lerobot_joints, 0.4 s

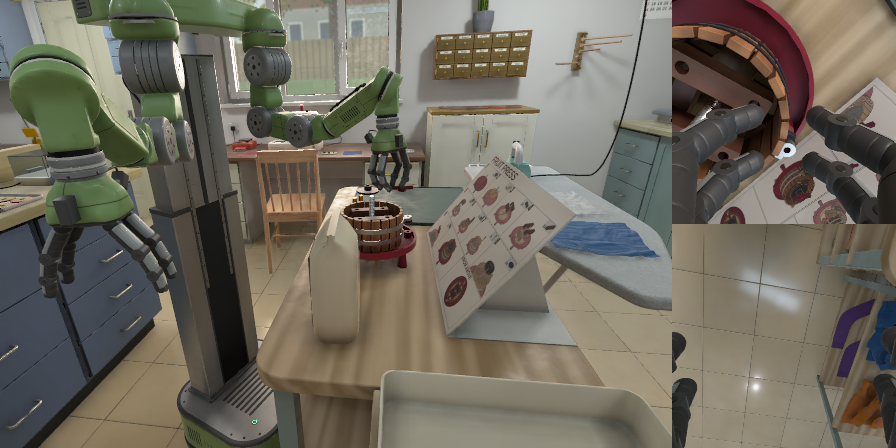R joints 48 3 84 30 110 159 29, 399 -554 211, -1 0 -100, 84 55 0, 126, tips 18 -74 147, 18 74 147, -18 74 147, -18 -74 147. L joints -7 -10 81 49 66 -155 -42, 531 133 188, 8 -1 -100, 43 90 3, 28, tips 19 22 147, 18 -22 147, -18 -22 147, -18 22 147. Torso joints 819. Base. Camera 907 -778 462, -48 79 -37, 86 51 -3
{"right_j1.pos": 48.2, "right_j2.pos": 2.5, "right_j3.pos": 84.5, "right_j4.pos": 30.1, "right_j5.pos": 109.8, "right_j6.pos": 159.4, "right_j7.pos": 28.6, "right_grip.pos": 100, "right_thumb_x.pos": 18.4, "right_thumb_y.pos": -73.8, "right_thumb_z.pos": 146.7, "right_index_x.pos": 18.4, "right_index_y.pos": 73.7, "right_index_z.pos": 146.7, "right_middle_x.pos": -18.4, "right_middle_y.pos": 73.7, "right_middle_z.pos": 146.7, "right_ring_x.pos": -18.4, "right_ring_y.pos": -73.7, "right_ring_z.pos": 146.7, "left_j1.pos": -7.1, "left_j2.pos": -9.6, "left_j3.pos": 80.9, "left_j4.pos": 49.1, "left_j5.pos": 66.4, "left_j6.pos": -155.0, "left_j7.pos": -42.3, "left_grip.pos": 22, "left_thumb_x.pos": 18.6, "left_thumb_y.pos": 22.0, "left_thumb_z.pos": 146.5, "left_index_x.pos": 18.4, "left_index_y.pos": -21.8, "left_index_z.pos": 147.0, "left_middle_x.pos": -18.4, "left_middle_y.pos": -21.8, "left_middle_z.pos": 146.6, "left_ring_x.pos": -18.4, "left_ring_y.pos": 21.8, "left_ring_z.pos": 147.0, "t1.pos": 819.5, "forward.pos": 0.0, "left.pos": 0.0, "turn_left.pos": 0.0}

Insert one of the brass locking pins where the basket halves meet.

{"right_j1.pos": 48.2, "right_j2.pos": 2.5, "right_j3.pos": 84.4, "right_j4.pos": 30.2, "right_j5.pos": 109.9, "right_j6.pos": 159.4, "right_j7.pos": 28.6, "right_grip.pos": 100, "right_thumb_x.pos": 18.4, "right_thumb_y.pos": -73.8, "right_thumb_z.pos": 146.7, "right_index_x.pos": 18.4, "right_index_y.pos": 73.6, "right_index_z.pos": 146.7, "right_middle_x.pos": -18.4, "right_middle_y.pos": 73.6, "right_middle_z.pos": 146.7, "right_ring_x.pos": -18.4, "right_ring_y.pos": -73.6, "right_ring_z.pos": 146.7, "left_j1.pos": -7.1, "left_j2.pos": -9.6, "left_j3.pos": 80.9, "left_j4.pos": 49.2, "left_j5.pos": 66.4, "left_j6.pos": -155.0, "left_j7.pos": -42.3, "left_grip.pos": 22, "left_thumb_x.pos": 18.6, "left_thumb_y.pos": 21.6, "left_thumb_z.pos": 146.5, "left_index_x.pos": 18.4, "left_index_y.pos": -21.9, "left_index_z.pos": 146.9, "left_middle_x.pos": -18.4, "left_middle_y.pos": -21.5, "left_middle_z.pos": 146.6, "left_ring_x.pos": -18.4, "left_ring_y.pos": 21.9, "left_ring_z.pos": 146.9, "t1.pos": 819.5, "forward.pos": -61.8, "left.pos": 72.2, "turn_left.pos": 0.2}
